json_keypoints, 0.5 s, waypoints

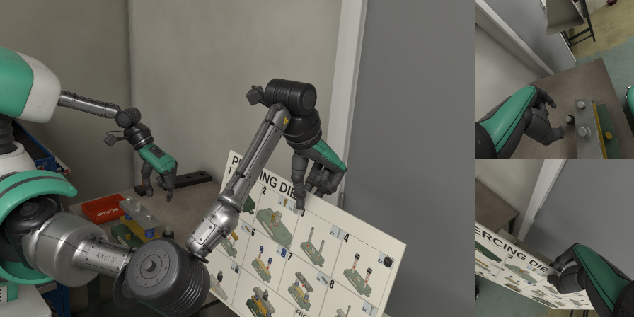R 443 -439 403, -18 -1 -98, 98 2 -18, 0, tips 16 39 124, 25 50 126, 7 51 124, -10 43 56, -22 42 51. L 467 139 146, -1 -1 -100, -45 89 0, 26, tips 15 -19 124, 15 -75 125, 7 -43 74, -10 -40 65, -22 -39 59. Base. Camera -213 -1112 907, 55 73 -42, 81 -58 4
{"right": {"points": [465.1, -437.7, 521.2, 433.4, -439.2, 405.0, 453.0, -438.8, 401.3], "thumb": [16.2, 39.0, 124.0], "index": [24.8, 50.1, 125.6], "middle": [7.3, 51.5, 124.5], "ring": [-10.2, 42.8, 56.1], "little": [-21.9, 41.8, 50.7]}, "left": {"points": [467.7, 139.6, 265.9, 456.3, 159.3, 145.9, 477.0, 118.5, 145.9], "thumb": [15.0, -18.6, 124.3], "index": [15.2, -75.3, 124.9], "middle": [6.6, -43.3, 74.3], "ring": [-9.8, -40.3, 65.1], "little": [-21.9, -39.4, 59.0]}, "base": [0.0, 0.0, 0.000]}

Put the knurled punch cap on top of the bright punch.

{"right": {"points": [464.8, -437.3, 522.8, 433.0, -438.8, 406.6, 452.7, -438.4, 403.0], "thumb": [24.8, 75.1, 104.0], "index": [16.9, 29.1, 114.6], "middle": [4.5, 37.3, 115.8], "ring": [-10.6, 42.3, 55.9], "little": [-21.3, 41.0, 51.4]}, "left": {"points": [488.0, 127.5, 204.2, 483.9, 149.6, 84.1, 492.0, 104.3, 84.3], "thumb": [15.2, -18.2, 124.3], "index": [15.3, -75.5, 124.9], "middle": [6.6, -43.4, 74.7], "ring": [-9.8, -40.3, 65.8], "little": [-21.7, -39.4, 59.2]}, "base": [0.2, 0.1, 0.000]}
